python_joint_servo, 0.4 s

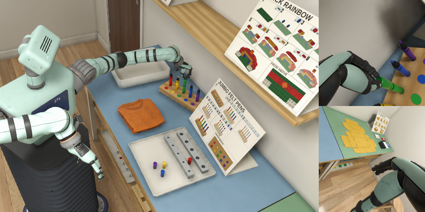R joints 138 71 -104 115 -110 81 -131, 478 -144 1187, 0 0 -100, 100 0 0, 81, tips 13 -10 103, 18 89 104, 3 90 105. L joints -13 68 40 75 73 -81 48, 304 776 940, 0 0 -100, -55 -83 0, 6, tips 13 -30 104, 18 -48 106, 4 -48 105. Torso joints 246. Base. Camera 1005 -553 2064, -41 62 -67, 81 58 5
right.servo_j([2.417, 1.233, -1.812, 2.000, -1.915, 1.408, -2.292])
right.gripper.move(0.081)
right.move_thumb(0.013, -0.010, 0.103)
right.move_index(0.018, 0.089, 0.104)
right.move_middle(0.003, 0.090, 0.105)
left.servo_j([-0.219, 1.189, 0.697, 1.301, 1.277, -1.411, 0.839])
left.gripper.move(0.006)
left.move_thumb(0.013, -0.030, 0.104)
left.move_index(0.018, -0.048, 0.106)
left.move_middle(0.004, -0.048, 0.105)
torso.move(0.246)
base.move(0.000, 0.000, 0.000)

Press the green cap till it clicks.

right.servo_j([2.417, 1.223, -1.811, 1.993, -1.915, 1.409, -2.291])
left.servo_j([-0.201, 1.175, 0.672, 1.276, 1.256, -1.380, 0.819])
left.move_thumb(0.013, -0.030, 0.105)
